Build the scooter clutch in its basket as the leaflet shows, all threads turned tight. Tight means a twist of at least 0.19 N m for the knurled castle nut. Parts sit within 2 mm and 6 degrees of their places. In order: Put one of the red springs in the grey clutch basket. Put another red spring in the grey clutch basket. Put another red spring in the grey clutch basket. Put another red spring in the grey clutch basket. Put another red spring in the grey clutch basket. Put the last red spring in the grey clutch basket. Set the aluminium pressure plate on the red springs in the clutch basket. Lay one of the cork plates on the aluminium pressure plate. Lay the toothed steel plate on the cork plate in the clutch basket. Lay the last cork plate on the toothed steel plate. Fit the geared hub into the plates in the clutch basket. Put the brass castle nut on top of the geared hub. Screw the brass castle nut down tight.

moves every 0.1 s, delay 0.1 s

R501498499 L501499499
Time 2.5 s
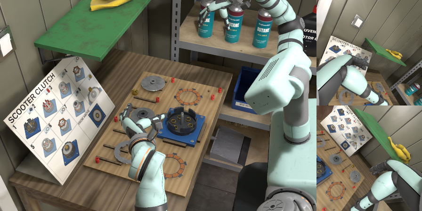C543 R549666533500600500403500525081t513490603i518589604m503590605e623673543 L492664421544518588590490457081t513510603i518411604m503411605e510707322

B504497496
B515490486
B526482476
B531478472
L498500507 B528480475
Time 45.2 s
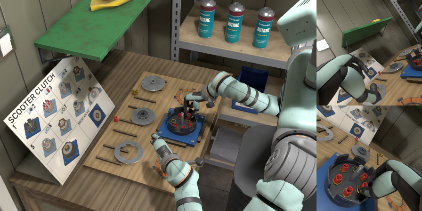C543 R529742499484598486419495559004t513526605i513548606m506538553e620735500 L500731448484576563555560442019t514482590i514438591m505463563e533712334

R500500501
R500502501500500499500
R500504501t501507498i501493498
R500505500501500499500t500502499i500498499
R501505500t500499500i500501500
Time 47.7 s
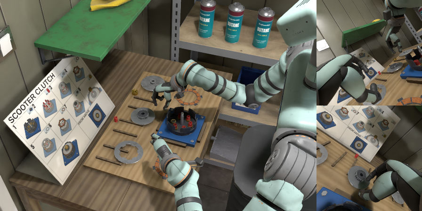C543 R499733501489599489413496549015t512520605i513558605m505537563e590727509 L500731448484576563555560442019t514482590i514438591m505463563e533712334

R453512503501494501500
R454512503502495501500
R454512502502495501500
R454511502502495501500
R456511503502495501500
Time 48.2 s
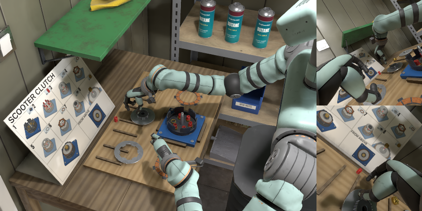C543 R470741502491599491408495539015t512520605i513558605m505537563e567713510 L500731448484576563555560442019t514482590i514438591m505463563e533712334

R464509502501496501500
R475505502501497501500
R487502502
R496501501
hold
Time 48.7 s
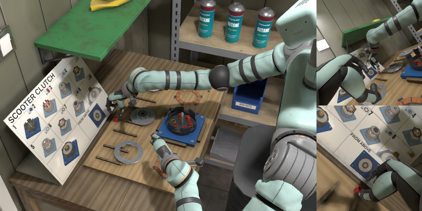C543 R457744503491599492406495535015t512520605i513558605m505537563e557704507 L500731448484576563555560442019t514482590i514438591m505463563e533712334

hold
hold
hold
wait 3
R502506501
R502512500500499500500t500504500i500498500
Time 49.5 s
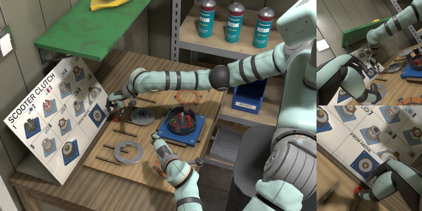C543 R457745503491599492407494535015t512520605i513558605m505537563e557704507 L500731448484576563555560442019t514482590i514438591m505463563e533712334

R502512500t500507500i500496500
R502510500
R502506500t500506500i500496500
Rt500505500i500496500
R501498500t500505500i500496500
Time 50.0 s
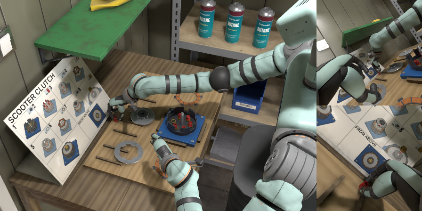C543 R458751503491599492406495534006t513527605i513554605m505537563e558705506 L500731448484576563555560442019t514482590i514438591m505463563e533712334

Rt500505500i500496500
Rt500502499i500498499
Rt501506498i501494498m500500498
R502498500t501507497i501493497m500500497
R503494500500499500500t501508497i501492498
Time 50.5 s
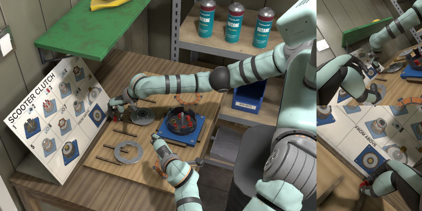C543 R458751503491599492406494534002t513530605i513552605m505537562e558705506 L500731448484576563555560442019t514482590i514438591m505463563e533712334

R506489500500497500500i501493498m500500497
R513486499500493500500m500500497
R520485498500488500500e516508519
R526487498500484500500
R530490497499482499500m500500497
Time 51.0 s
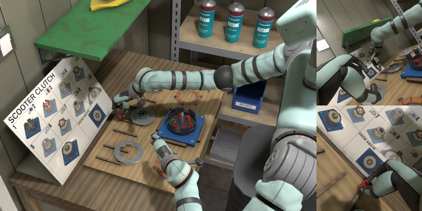C543 R464745503492599491402494521002t513530604i513552605m505537558e563708512 L500731448484576563555560442019t514482590i514438591m505463563e533712334

R530490497499482499500
R530490497500482500500
R530490496500482500500m500500498
R530491496499482499500
R529491496499482499500
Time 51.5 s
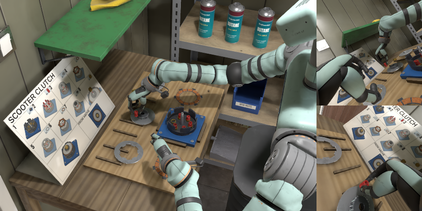C543 R482740501496599489401494484002t513530604i513552605m505537554e577712524 L500731448484576563555560442019t514482590i514438591m505463563e533712334

R529490497499481499500
R530490497499481499500
R529490497499482500500
R529490496500482500500
R529490496500482499500
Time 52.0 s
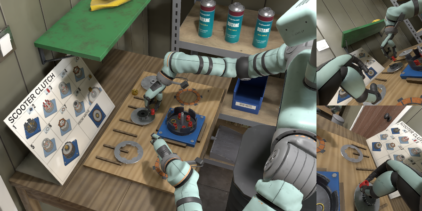C543 R498735499500599489413494451002t513530604i513552605m505537554e586711533 L500731448484576563555560442019t514482590i514438591m505463563e533712334

R530490497499481499500
R529491497499482499500
R526495497500484499500
R523501497500486499500e509501503
R516512498499490500500
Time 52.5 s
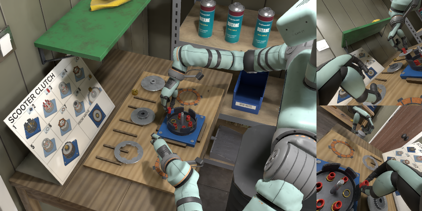C543 R511733497504599490430495428002t513530604i513552605m505537554e592708538 L501731448484576563555560442019t514482590i514438591m505463563e533712334

R508521499499495500500
R503520499500498499500
R501513499
R501506499
hold
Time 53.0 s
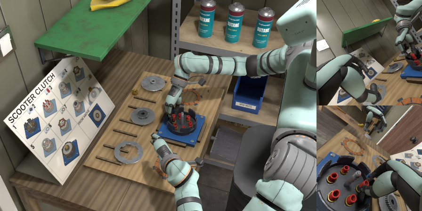C543 R514742497505599489436495423002t513530604i513552605m505537554e595712536 L500731448484576563555560442019t514482590i514438591m505463563e533712334

hold
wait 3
R500498500
hold
hold
hold
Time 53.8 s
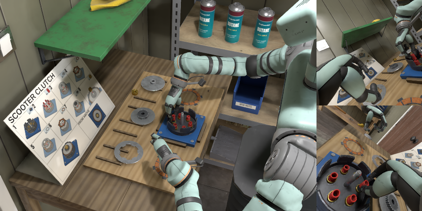C543 R514742497505599489436495423002t513530604i513552605m505537554e595712535 L500731448484576563555560442019t514482590i514438591m505463563e533712334

R501499500500500501500
R501501500
R501503500500501501500
R501505501t500505499i501494499
R501506501499500501500t500502500i500498500
R501505500t500499500i500501500
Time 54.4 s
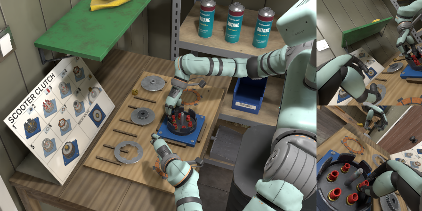C543 R514744497503599489435494424002t513530604i513552605m505537554e597714534 L501731448484576563555560442019t514482590i514438591m505463563e533712334

R501502499t500499500
Rt500498500i500502500
Rt500498500i500502500
hold
hold
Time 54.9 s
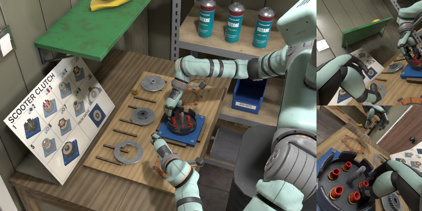C543 R514745497503599488435493424006t512528605i513554605m505537553e597714534 L501731448484576563555560442019t514482590i514438591m505463563e533712334

R501499500i500499500
R501493500
R500484501t500499500i500500499
R499476504500503500500t500491500i500506500m500500504
R499474507499506500500t501489500i500508500
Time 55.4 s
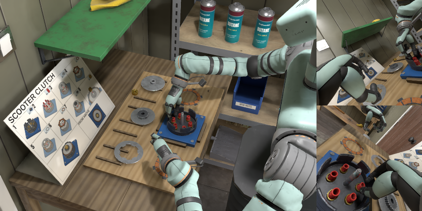C543 R514741498503599488435493424007t512526605i513554605m505537554e596713535 L500731448484576563555560442019t514482590i514438591m505463563e533712334

R497483514497510499500m500500505e502495505
R494494520496514499500t500495500i500504500m500500505e505500501
R493500524496516499500m500500505e507502500
R494502525496517499500i500501500
R494502525496517499500
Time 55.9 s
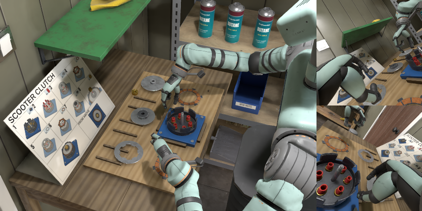C543 R511736507501598482419490443021t513516605i513563605m505537561e598710538 L501731448484576563555560442019t514482590i514438591m505463563e533712334

R493502525496518500500
R493503524496518500500
R493503524496517499500
R494502524497517499500
R494502524497517499500
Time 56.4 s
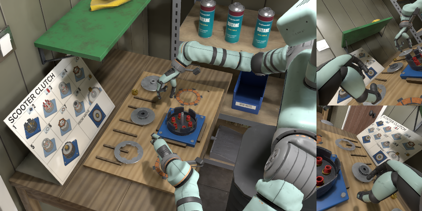C543 R506738523495596473403489477022t513516605i513563605m505537562e602711538 L501731448484576563555560442019t514482590i514438591m505463563e533712334

R493502524496517499500
R493503524496517500500
R494503524496518500500e499504496
R494502524496518499500e497504496
R494502524497517499500
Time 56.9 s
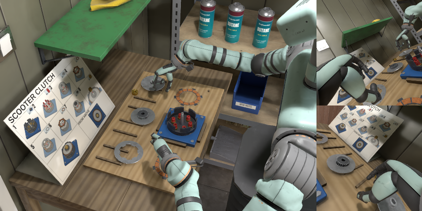C543 R502740535488594468401490507022t513516605i513563605m505537562e602712538 L501731448484576563555560442019t514482590i514438591m505463563e533712334

R493502524497517499500
R493502524496517499500
R494502524496517500500
R494502523497517500500
R493502523496518499500
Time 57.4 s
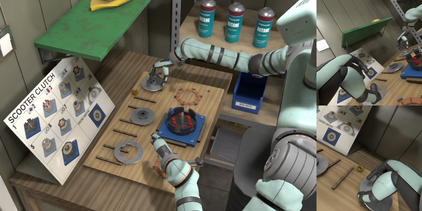C543 R498742549479592466408493540022t513516605i513563605m505537562e600712537 L500731448484576563555560442019t514482590i514438591m505463563e533712334

R494502522496517499500
R494502521497515499500
R496501516498512499500
R498500509499508500500
hold
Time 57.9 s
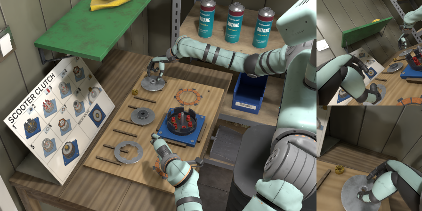C543 R494744560471590467423499563022t513516605i513563605m505537562e595712536 L500731448484576563555560442019t514482590i514438591m505463563e533712334

R501498500
hold
hold
R500505499
R500512499t500502500i500498500
R501513499t500505499i500496499
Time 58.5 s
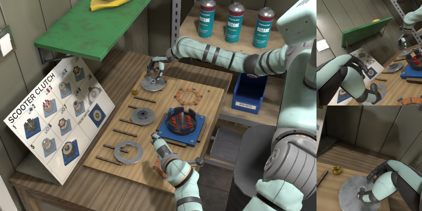C543 R494745560471590468424498564022t513516605i513563605m505537562e595712535 L501731448484576563555560442019t514482590i514438591m505463563e533712334

R501511499t500501500i500498500
R501505500
R501500500t500499500
hold
Rt500502500i500498500
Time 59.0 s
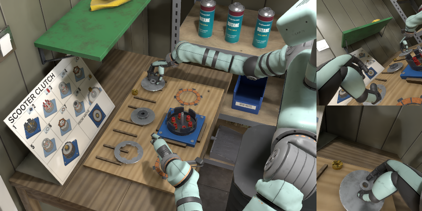C543 R494750560471590467423498564018t513518604i513561605m505537562e594713534 L501731448484576563555560442019t514482590i514438591m505463563e533712334

Rt500504500i500496500
Ri500496500
Rt500504500i500496500
Rt500504500i500495500
Rt499504500
Rt499503499i500496499
Rt500511497i501489497m500500498
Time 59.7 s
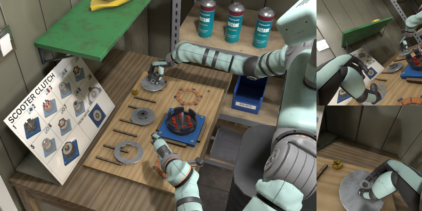C543 R494750560471590467423498564012t513522605i513556606m505537562e594713534 L501731448484576563555560442019t514482590i514438591m505463563e533712334

Rt501519494i503481493m500500497
Rt502520493i503480493
Rt502521493i504479492m500500497
Rt501515496i502486496m500500497
Rt500509498i501491498
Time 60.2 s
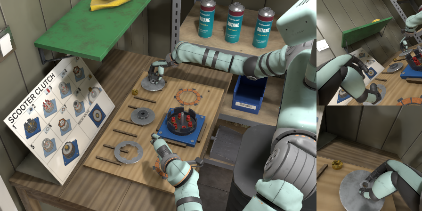C543 R494750560471590468424498564009t513524604i513554605m505537559e594713534 L501731448484576563555560442019t514482590i514438591m505463563e533712334

Rm500500497
Rt501508498
R501497499t501507498i501492497m500500498
R501492498i501493498m500500498
R502485496500499500500t501507498
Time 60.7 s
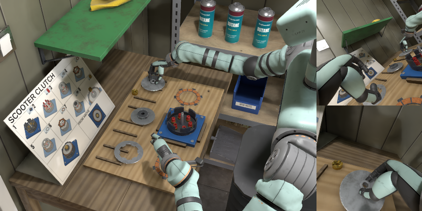C543 R494750560471590468423498564010t513523604i513555605m506537555e595713534 L500731448484576563555560442019t514482590i514438591m505463563e533712334

R506478487500496500500t501508498i501492498
R510475477500493500500t501509498i501491498m500501499
R515479465500490500500t502512497i502488497
R519483457499487500500t502514496i502486496
R520485453499486500500t502515496i503484495m500500499
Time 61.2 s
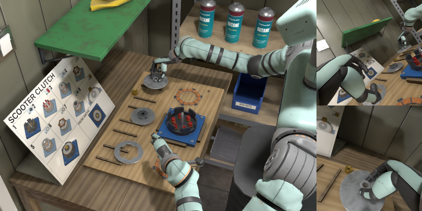C543 R498740551474590465418498557010t513524604i512555605m506538553e600713536 L501731448484576563555560442019t514482590i514438591m505463563e533712334

R520486452499485500500t502516495i503483494e515505498
R520487452499485500500t502518495i503482494
R520487453500485499500t502519494i503482493
R520487452500485499500t502518494
R520486452499485500500t502517495i502483494
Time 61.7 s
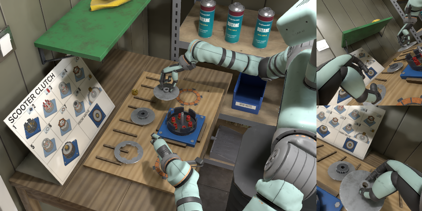C543 R510733523485590460405498531009t513524604i513554605m506538553e610715536 L501731448484576563555560442019t514482590i514438591m505463563e533712334

R520487452499485500500t502516495i501484495
R520488454499486500500
R518491459499487499500t502515495i502485495e500503497
R515496465499489499500t502514496i502486496e498505495
R509501478499493500500t502512497i502488496e500504496
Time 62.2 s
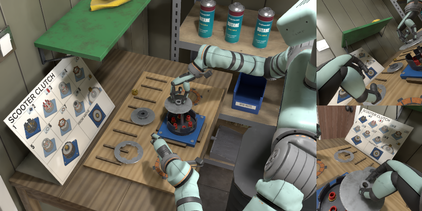C543 R520728501495590457400498508009t513524604i512554605m506538552e612716536 L501731448484576563555560442019t514482590i514438591m505463563e533712334

R504504489
R502503496t502511497i502489496
R502500499500499500500i502489497
Rt501513496i502488496
Rt501516495i502485495
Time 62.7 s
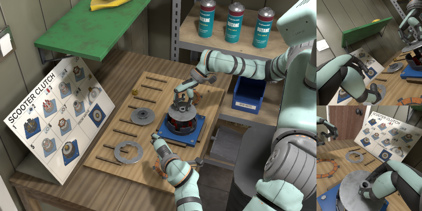C543 R522729494498590456400498501010t514524604i513554605m506538552e612717534 L500731448484576563555560442019t514482590i514438591m505463563e533712334

Ri502484495
R500499500t502517495
R501501500
R501505499t502516495
R501509499t502515496
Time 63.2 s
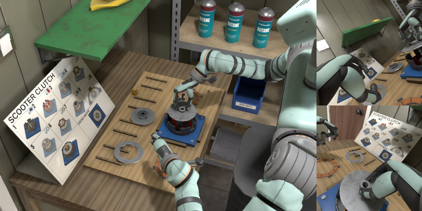C543 R522730494498590456400498501009t513525604i512555605m506538552e612717534 L500731448484576563555560442019t514482590i514438591m505463563e533712334

R501513500t502514496i503485495
R501515500t501513496i502486496
R501514499t501513496i502487496
R501512499t501509497i501490497
R501509500t501503499i501497499
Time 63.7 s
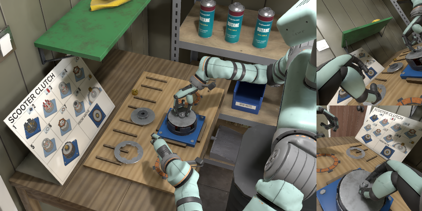C543 R522737494498590456400498501009t513524604i512555605m506538552e615720531 L501731448484576563555560442019t514482590i514438591m505463563e533712334

R501506500t500499500i500501500
R501502499t500499500i500501500
Rt500498500i500502500
Rt500498500i500502500
Rt500495500i500505500m500500502
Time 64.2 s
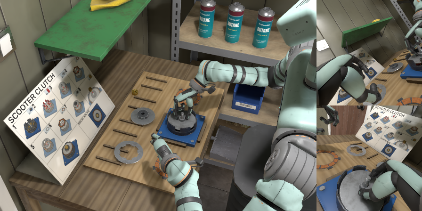C543 R522741494498590456400498501013t513522604i513557605m506538552e616721530 L500731448484576563555560442019t514482590i514438591m505463563e533712334

Rt500496500i500504500m500499505
Rm500498506
R501496500m500499506
R501490500m500500505
R501482502500500501500t500497500i500503500e497496504 L501499500499500500500
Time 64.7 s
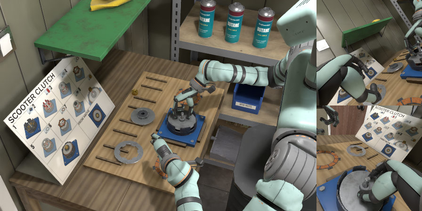C543 R522739494498590456400498501019t513518604i513561605m506536560e616720530 L501731448484576563555560442019t514482590i514438591m505463563e533712334

R503475508500500503500t500491500i500508500m500500502e501493508 L501502501497500499500
R506474518501499507500t500491500i500509500e510491510 L501506503494499498500
R510484531501498512500m500500501e525495505 L501511507489498498500
R513493541502498515500e535498499 L502515509485499497500
R515499546502498517500e536500494 L502517510482499496500
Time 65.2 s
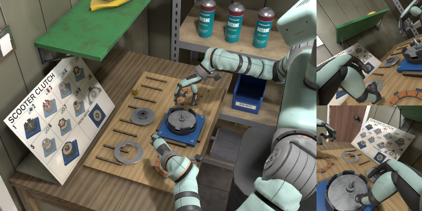C543 R525730505487590457401485499031t513509604i512570605m506536562e621718533 L501736450486584553558550436019t514482590i514438591m505463563e529711337

R515501547503498518500e532501490 L502517510482498496500
R515501547503498518500e525503488 L501518510482498496500
R515501546503498518500e517505488 L501518510482499496500
R514502545503498517500e508507488 L501518510483499496500
R512501540503499515500e501508491 L501515509484498497500
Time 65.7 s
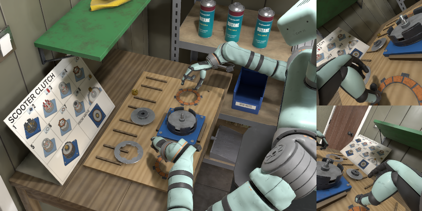C543 R532730534456581460414450493033t513509604i513571605m506536562e637719527 L501748455493598518563519424019t514482590i514438591m505463563e517708355

R509500528502499511500e497506494 L501510506489499498500
R506499516502499507500 L501505503493500499500
R503498506 L501500500
hold
R500498498 L501499499
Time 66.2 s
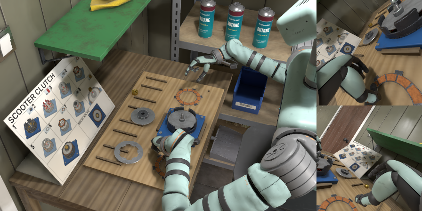C543 R535731543448576462420441491033t513509604i513571605m506536562e636721526 L502752457494600506564508423019t514482590i514438591m505463563e515708361

hold
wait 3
R501499498
hold
R500498498
hold
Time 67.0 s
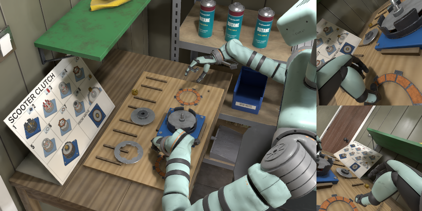C543 R535731543448576462420441491033t513509604i513571605m506536562e637721526 L502752457494600506564508423019t514482590i514438591m505463563e515708362

hold
Rt500498500i500501500
Rt500494501i500507501
Rt500487500i500513500
Rt500484499i501516498
Rt500487498
Ri500506498
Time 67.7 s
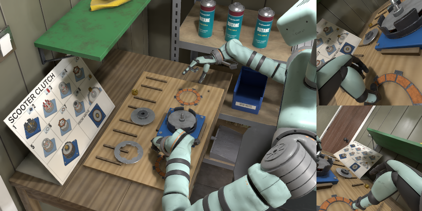C543 R535731543448576462420441491056t513493604i513586605m506536562e636721526 L502752457494600506564508423019t514482590i514438591m505463563e515708362

hold
hold
Rt500499500 L500499499
L500503499
L500507499500499499500
L500509498
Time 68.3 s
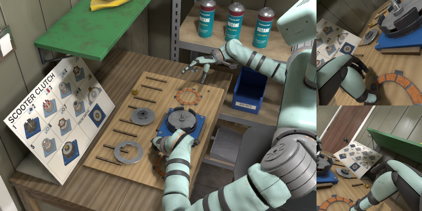C543 R535731543448576462420441491061t513489603i513589604m506536562e636721526 L501753457494600506564508423019t514482590i514438591m505463563e516708362

L501509498
L501506499
L501503499
hold
L500501499
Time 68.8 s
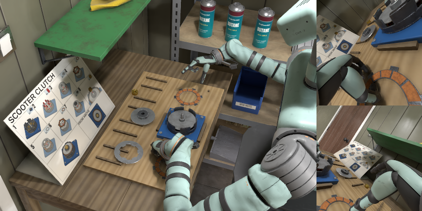C543 R535731543448576462420441491061t513490603i513589604m506536562e636721526 L502757457495600506564508424019t514482590i514438591m505463563e517710362

Lt500498501i500503500
Lt501496501i501505501
hold
Li501505500
Li500505500
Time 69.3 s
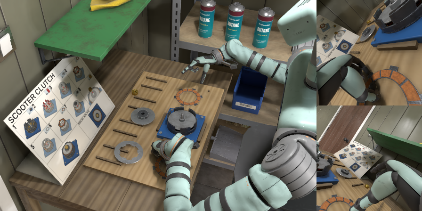C543 R535731542448576462420441491061t513490603i513589604m506536562e636721526 L502757457495600506564508424014t514480590i515443592m505463563e517710362

Lt500498501i500505500
Lt501497501i499500500
Lt500499500i500503499
Lt501497499i501504498m500500498
Li501506498
Lt500496499m500500497
Li501507498
Lt500495498i501507497m500500498
Li501508497m500500498
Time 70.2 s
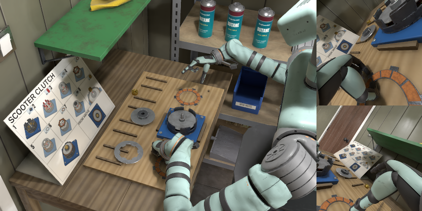C543 R535731543448576462420441491061t513490603i513589604m506536562e636721526 L501757457495600506564508424011t514478590i515446592m505463559e517710362

hold
Rt500501500i500495501 Lt501494498i502509496m500500498
Rt500507501i500488497 Lt501493497i502510495
Rt500510499i500483489 L501500499501500501500
Rt500512494i500486487 L501499499t501492497i502511495m500500499
Rt500513488i501490490 L501498499502500502500
Rt500511488i501490496 L501496499504500503500t501490496i502512494m500500499
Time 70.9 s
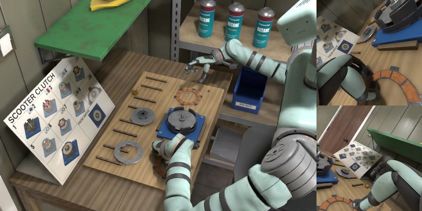C543 R535731543448576462420441491036t513504599i513569592m506536562e636721526 L501756457494600508564510424011t515478591i515446592m505463557e517710361

Rt500511491i500497499 L501494499505500504500
Rt500510496i500495500 L501494498504500504500i502513493m500500499
Rt499501500i500497499 L501495498503500503500t501489495i502514492m500500499
Rt500498500i500499500 L498495499503500503500
Rt500501500i500499500 L495494499504499503500t500487494i501515491m500500498
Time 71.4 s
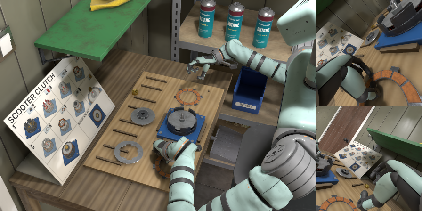C543 R535731543448576462420441491023t513514591i514562591m506536562e636721526 L501754457488598514563518425011t515478591i516446593m505463555e519711359

Rt501506498i501495499m500500499 L489495501503498503500
Rt500504499i500499500m499500500 L482497502501497502500
Rt500503499i500497499 L479499503500497501500t501486493i504517490m500499499e493493507
Ri499502500m500500501 L479499503500497501500e492493508
L478498503500496501500
